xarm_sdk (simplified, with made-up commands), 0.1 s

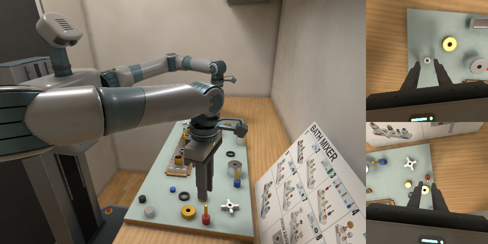R 636 -244 137, 0 0 -100, -24 -97 0, 26. L 591 438 67, 0 0 -100, 26 -97 0, 41. Base. Camera 713 -698 556, -25 87 -42, 97 25 -5
right.set_servo_cartesian([635.7, -243.7, 137.5, 179.9, -0.1, -14.0])
right.set_gripper_position(175)
left.set_servo_cartesian([591.3, 438.2, 66.6, 179.8, 0.1, 14.8])
left.set_gripper_position(274)
base.move(0.0, 0.0, 0.0)

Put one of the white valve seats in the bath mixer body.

right.set_servo_cartesian([635.7, -244.1, 114.7, 180.0, -0.1, -14.7])
left.set_servo_cartesian([591.3, 438.3, 66.7, 179.8, 0.1, 14.8])
